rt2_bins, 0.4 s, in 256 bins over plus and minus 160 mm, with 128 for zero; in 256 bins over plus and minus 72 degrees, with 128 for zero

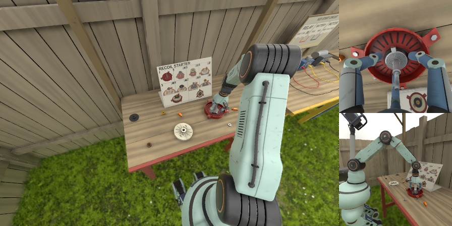R 436 -307 833, 1 0 -100, 67 74 0, 65, tips 0 -41 146, 36 21 147, -35 20 147. Base. Camera 44 186 1492, 56 -19 -81, -32 -95 0

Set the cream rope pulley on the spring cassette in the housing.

0 123 142 192 126 123 118 137 128 128 128 128 128 128 128 128 128 128 128 128
